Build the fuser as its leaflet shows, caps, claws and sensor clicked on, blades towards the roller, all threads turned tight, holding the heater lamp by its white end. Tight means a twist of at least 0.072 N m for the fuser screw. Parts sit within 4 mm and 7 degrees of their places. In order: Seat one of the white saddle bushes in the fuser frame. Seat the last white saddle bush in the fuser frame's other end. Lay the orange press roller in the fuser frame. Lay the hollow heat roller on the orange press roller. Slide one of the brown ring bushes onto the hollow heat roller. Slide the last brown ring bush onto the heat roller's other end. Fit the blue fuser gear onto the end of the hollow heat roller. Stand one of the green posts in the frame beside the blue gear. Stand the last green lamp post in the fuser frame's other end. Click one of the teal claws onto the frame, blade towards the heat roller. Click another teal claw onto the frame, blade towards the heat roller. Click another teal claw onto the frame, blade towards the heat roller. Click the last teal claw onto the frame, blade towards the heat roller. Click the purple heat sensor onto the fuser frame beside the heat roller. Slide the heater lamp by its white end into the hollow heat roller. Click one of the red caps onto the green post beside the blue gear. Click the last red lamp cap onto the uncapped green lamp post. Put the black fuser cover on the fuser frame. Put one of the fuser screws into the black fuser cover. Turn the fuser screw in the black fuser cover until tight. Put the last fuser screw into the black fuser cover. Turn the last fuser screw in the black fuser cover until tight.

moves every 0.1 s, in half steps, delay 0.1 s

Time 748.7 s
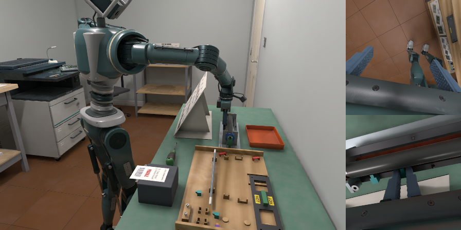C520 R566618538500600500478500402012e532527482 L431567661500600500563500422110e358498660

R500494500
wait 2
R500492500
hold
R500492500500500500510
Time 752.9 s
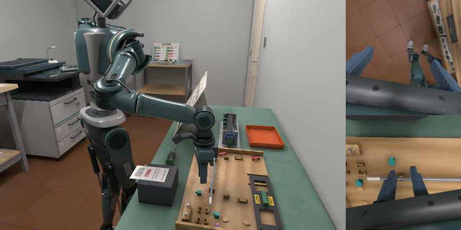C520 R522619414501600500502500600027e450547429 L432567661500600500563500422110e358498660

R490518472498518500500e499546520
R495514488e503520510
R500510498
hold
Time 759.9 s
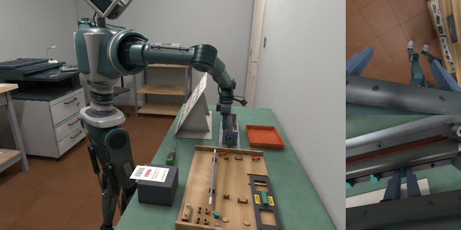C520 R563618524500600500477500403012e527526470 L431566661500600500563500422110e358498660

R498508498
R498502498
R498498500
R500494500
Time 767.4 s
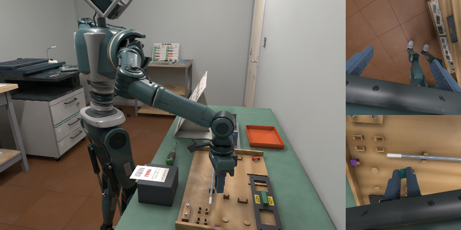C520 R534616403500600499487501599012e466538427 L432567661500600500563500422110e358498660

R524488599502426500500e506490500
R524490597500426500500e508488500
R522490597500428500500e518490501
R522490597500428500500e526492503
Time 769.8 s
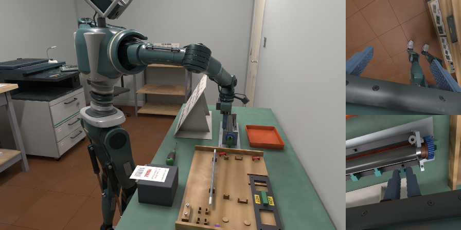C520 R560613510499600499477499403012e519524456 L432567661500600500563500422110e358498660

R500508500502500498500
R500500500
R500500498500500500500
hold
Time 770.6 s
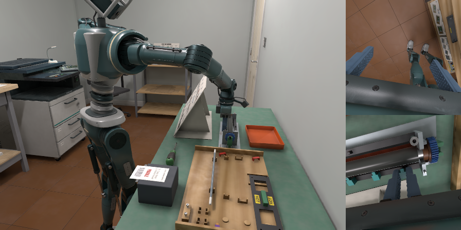C520 R560616510499600499478499403012e520525458 L432567661500600500563500422110e358498660

R500510500
R500510500
hold
R500502500
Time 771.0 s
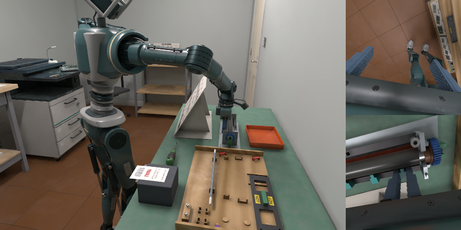C520 R560618510499600499478499403012e521526459 L432567661500600500563500422110e358498660

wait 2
R500510500
R500514500
R500514500
hold
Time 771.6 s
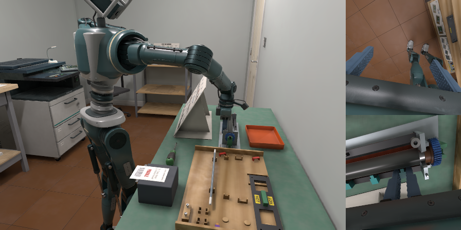C520 R560619510499600499477499403012e521526459 L431567661500600500563500422110e358498660

R500508498
R500502498
R500498500
R500494500
R500492500
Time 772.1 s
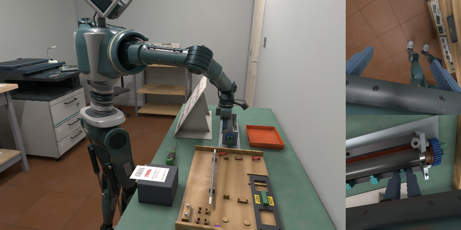C520 R560619510499600499478499403012e521526459 L432567661500600500563500422110e358498660

hold
hold
R500492500500500500510
R500492500500500500509
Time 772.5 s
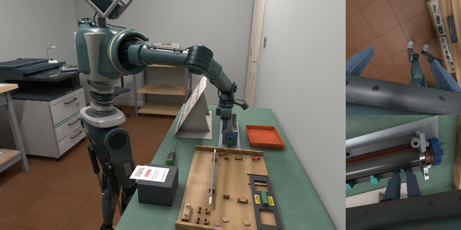C520 R560619510499600499478499403012e521526459 L432566661500600500563500422110e358498660

hold
hold
hold
hold
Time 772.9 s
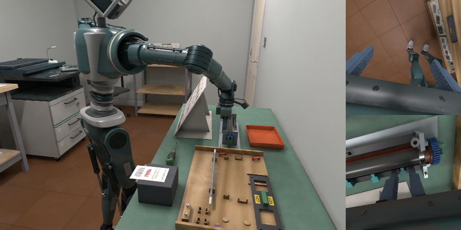C520 R560617510499600499477499403021e521526459 L432567661500600500563500422110e358498660

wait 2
R500476500
R500452498500500500506
R498446492500502500500
R493456478500508500500
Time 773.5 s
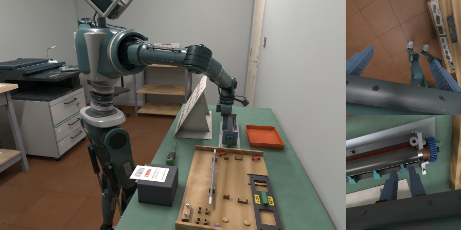C520 R560613510499600499477499403027e519525457 L432567661500600500563500422110e358498660

R487472445500520500500
R481484409500534500500
R473496383500542500500
R471502373500546500500
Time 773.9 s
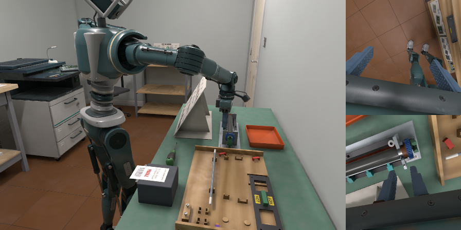C520 R558606499499600499464499407027e511526447 L432567661500600500563500422110e358498660

R471508369500548500500
R471508369500548500500e407518447
R471510369498548500500
R471510369498548500500
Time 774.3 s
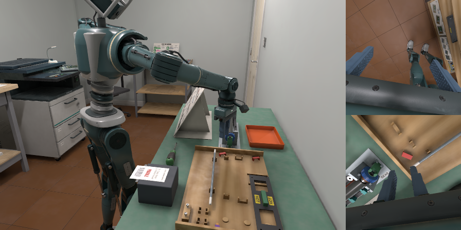C520 R551607472499600500435500424027e491529433 L432567661500600500563500422110e358498660

R470508367498548500500
R470508367500548500500e433508482
R471510369500548500500e439510485
R471510369498548500500e451510491
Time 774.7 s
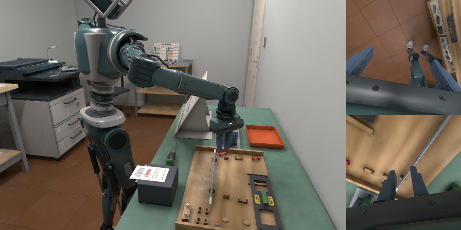C520 R545608444499600500413499451027e476530427 L432566661500600500563500422110e358498660

R471508369498548500500e464508496
R471508371498548500500e474508497
R473512383498542500500
R478512399498536498500
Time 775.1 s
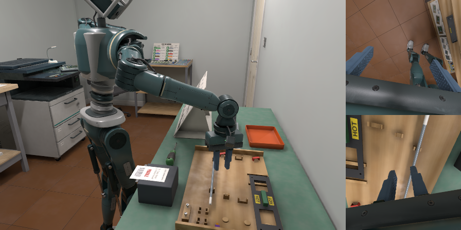C520 R538610417499600500401499485027e467532426 L432566661500600500563500422110e358498660

R481520411500532498500
R481532419500530500500
R486534429498526500500e524526507
R489530441498522500500e523526509
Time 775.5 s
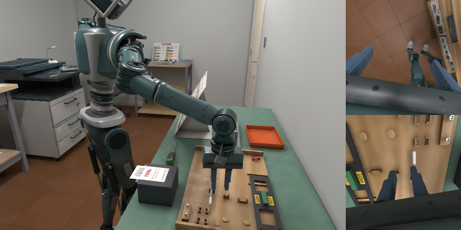C520 R533615397500600500400500510027e469535427 L431567661500600500563500422110e358498660

R492522464498512500500
R497512488
hold
R500502500
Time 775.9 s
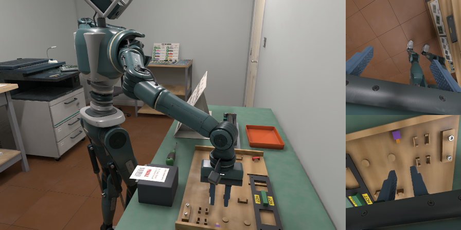C520 R531620389500600500402500520027e472539428 L432567661500600500563500422110e358498660

hold
hold
hold
B494495500
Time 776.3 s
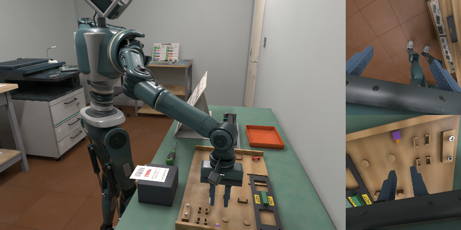C520 R531620389500600499402500519027e472539428 L432567661500600500563500422110e358498660

B483487500
B474480500
B472478500
B479483500
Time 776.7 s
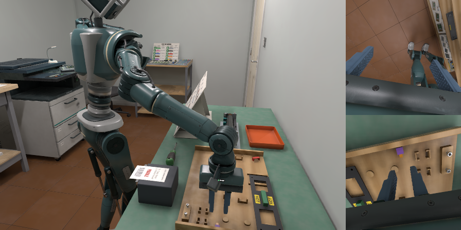C520 R529620380500600499402500519027e471539421 L429566651500600500563500422110e356498652

B490492500
hold
hold
hold
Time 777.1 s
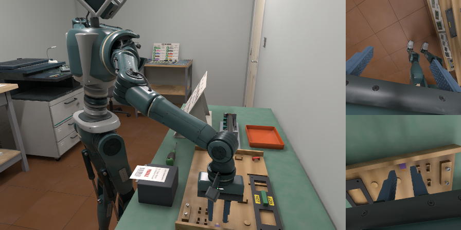C520 R528620375500600499402500519027e469539414 L428567647500600500563500422110e354498645

hold
hold
hold
hold
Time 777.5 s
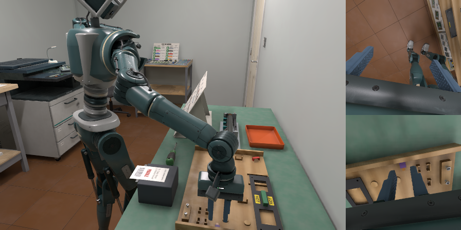C520 R528620375500600499402500519027e469539414 L428567647500600500563500422110e354498646

hold
R500514496500502500500
R500530494500506500500
R500534494
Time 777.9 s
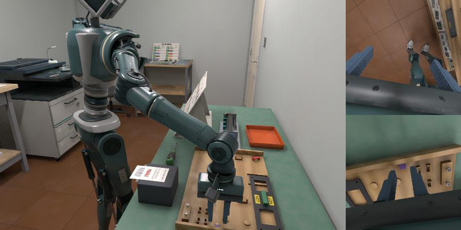C520 R528622375500600499402500520027e470539414 L428567647500600500563500422110e354498646

R500530498
R500518500
hold
hold
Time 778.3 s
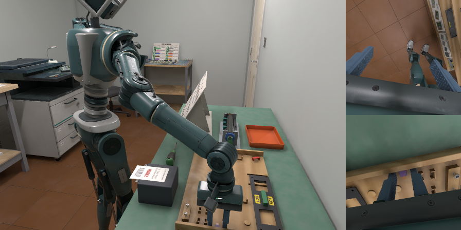C520 R528627374500600499402500522027e472543415 L428567647500600500563500422110e354498646

R500500500500500500473
hold
hold
hold
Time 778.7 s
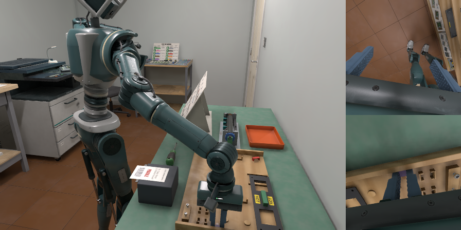C520 R528627374500600499402500522013e472543416 L428567647500600500563500422110e354498646

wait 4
R500500498
hold
hold
hold
R500492500
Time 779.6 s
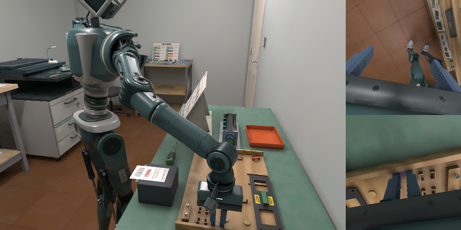C520 R528627374500600499402500522012e472543416 L428567647500600500563500422110e354498646

R500480500
R500462502
R502452508502498500500
R508460528502492500500
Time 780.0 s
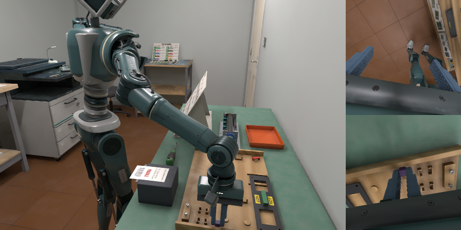C520 R528621374500600499402500522012e471540415 L428567647500600500563500422110e354498646

R515476553500484500500e480484493
R527486583500476500500e482486495
R534488608500470500500e494484496
R539488622500466500500e508484498
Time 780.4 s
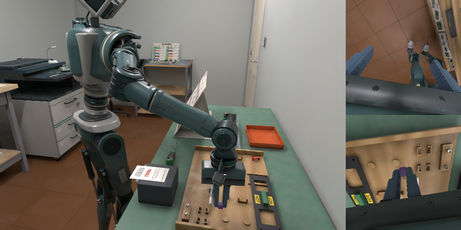C520 R532616387500600499400500509012e467536413 L428567647500600500563500422110e354498646

R539488624500464500500e516488501
R539488624502462502500e528492506
R539488624502464500500e539492508
R539490622502464500500e547492511
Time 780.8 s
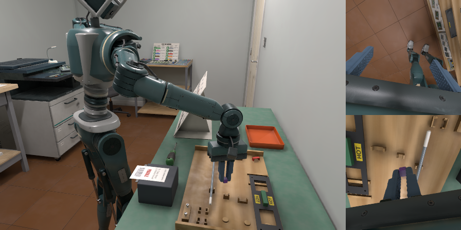C520 R541614413500600499402499482012e470533413 L428566647500600500563500422110e354498646

R539490622500464500500e553494515
R539490624500464500500e563494520
R539488624500464500500e570490526
R537488624502464502500e574488534
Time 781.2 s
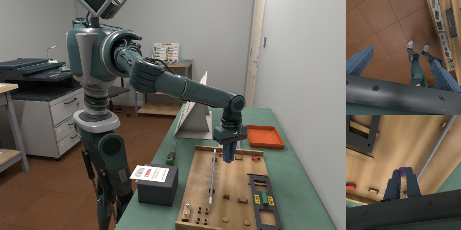C520 R549612439500600499410499457012e481531416 L428567647500600500563500422110e354498646

R539488624502464500500e578486542
R539488622502464500500
R539490622500464500500
R539490622500464500500
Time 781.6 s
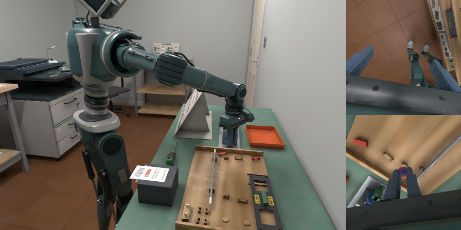C520 R558609465500600499424499435012e497528425 L428567647500600500563500422110e354498646

R539488624500464500500
R539488624502464500500
R539492622502464500500
R539496622500464498500e566486602
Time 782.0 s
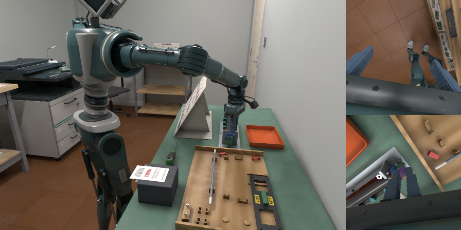C520 R566607491500600499444499417012e514524441 L428567647500600500563500422110e354498646

R539502622500464498500
R539508618500466498500
R534514608500468500500
R527514589502474500500
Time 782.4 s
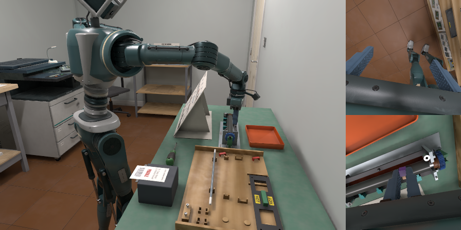C520 R574608516500600499466499406012e527523463 L428567647500600500563500422110e354498646

R520516563502482500500
R512522533502490498500
R505526512500496498500
R502518502
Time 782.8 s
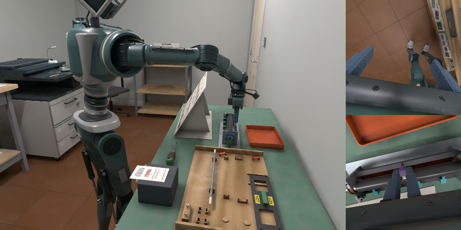C520 R578612528500600500478500403012e530526478 L428567647500600500563500422110e354498646

R500506500
hold
hold
R500508498
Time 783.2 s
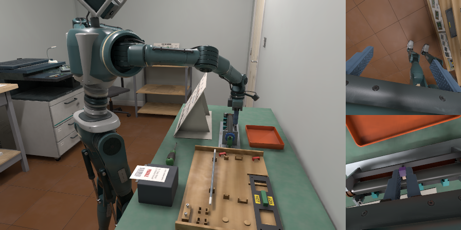C520 R578614528500600500478500403012e530528478 L428567647500600500563500422110e354498646

R500516498
R500518500
R502514502
R500510502
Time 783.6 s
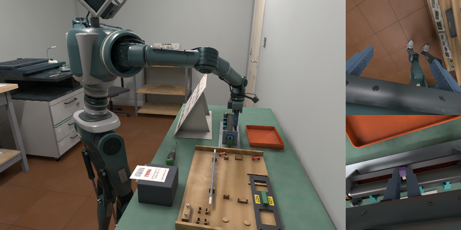C520 R578616528500600499478500403012e530529479 L428567647500600500563500422110e354498646

R500512500
hold
hold
R502510500
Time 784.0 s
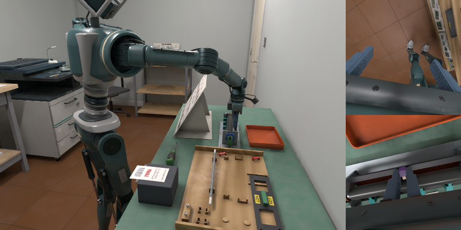C520 R578618528501600500478500403012e530530480 L428567647500600500563500422110e354498646

R502516500
hold
hold
R502510498
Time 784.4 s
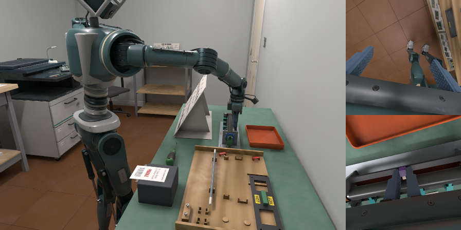C520 R578618528501600500478500403012e530530480 L428566647500600500563500422110e354498646

R502504498
R502500498
R502496498
hold
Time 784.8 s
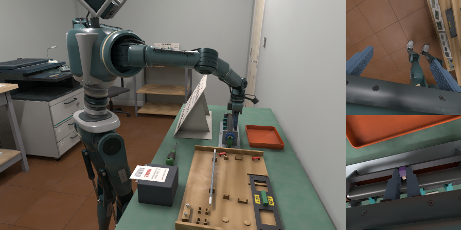C520 R578618528500600500478500402012e530530480 L428567647500600500563500422110e354498646

R502496500
hold
hold
R502488500
R502482500
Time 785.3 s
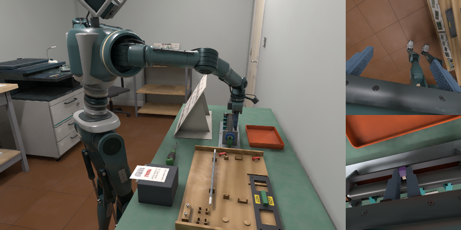C520 R578617528500600500478500403012e530530480 L428567647500600500563500422110e354498646

R502486500
R498494500
hold
R500500500
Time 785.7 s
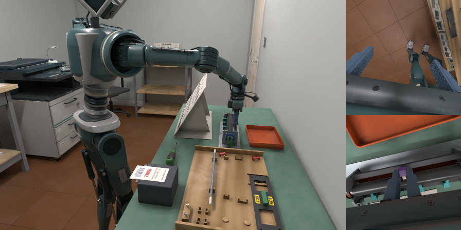C520 R578615528501600500478500403012e530528479 L428567647500600500563500422110e354498646

hold
R500506500
R500508500
R500510502
R500510502
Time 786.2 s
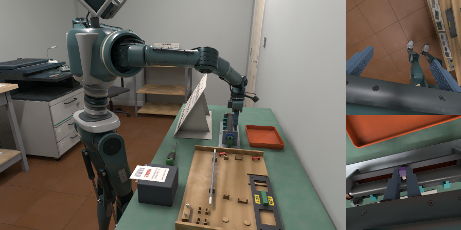C520 R578616528500600499478500403012e530529479 L428567647500600500563500422110e354498646

R500512500
R500512500
R500510500
R500504500500500502500
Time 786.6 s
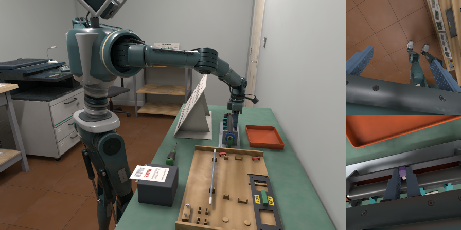C520 R578618528501600499478500403012e530530480 L428567647500600500563500422110e354498646

hold
hold
R500508500
R500514500
R500518500
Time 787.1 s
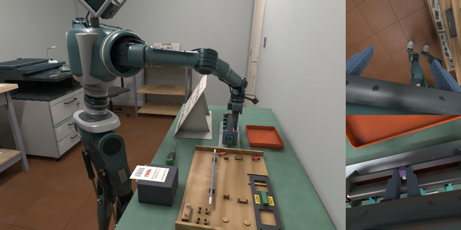C520 R578618528500600500478500403012e530530480 L428567647500600500563500422110e354498646

R500522500
hold
hold
R502514500
R502506500
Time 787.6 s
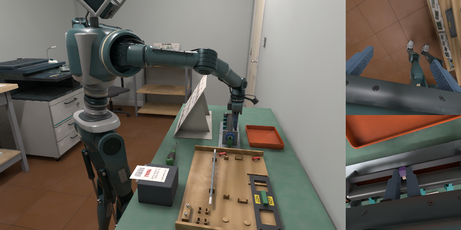C520 R578618528500600500477500403012e530531480 L428567647500600500563500422110e354498646

R502500500
R502496500
R502494500
hold
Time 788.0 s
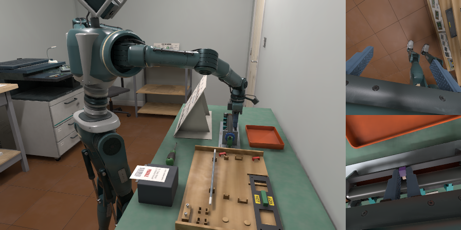C520 R578618528499600500478499403012e530530480 L428567647500600500563500422110e354498646

hold
R502494500500500500510
R502494500500500500509
R500496500
hold
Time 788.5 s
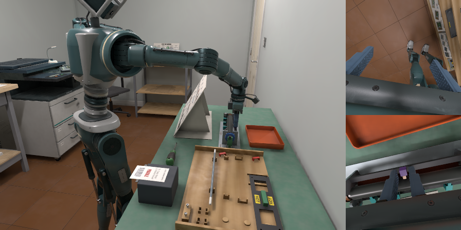C520 R578617528500600500478500403021e530530480 L428566647500600500563500422110e354498646

hold
hold
R498474500e500480496
R498450494500502500500
R490450472500510498500
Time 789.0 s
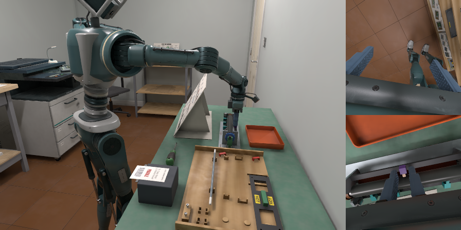C520 R578614528500600500478500403021e530529479 L428567647500600500563500422110e354498646

R479466447498516500500
R474474433500522500500
R474478427500524500500
R471488419500526500500
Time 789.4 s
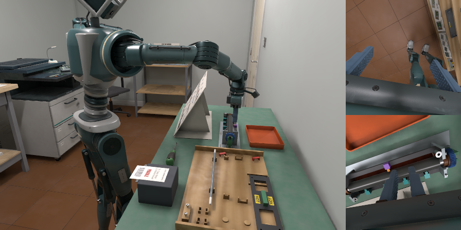C520 R574606517500600500465500406021e528523467 L428567647500600500563500422110e354498646

R467498416500528502500
R462506402500534502500
R458508388500538502500
R455508380500540500500
